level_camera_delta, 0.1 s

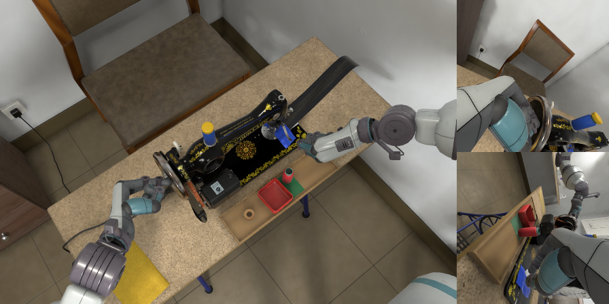R 189 969 465, -42 71 57, -82 -3 -57, 0, tips 21 46 153, 25 70 155, 9 55 92. L -182 854 302, 75 38 54, 65 -30 -70, 0, tips 30 -54 100, 27 -52 150, 8 -54 93. Base. Camera 1800, -3 91 41, 100 3 0

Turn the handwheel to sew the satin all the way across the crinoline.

R501501501500500500501t500500500i500500500m500500500 L478506543500501500500t500500500i500501500m500500500 B500500500
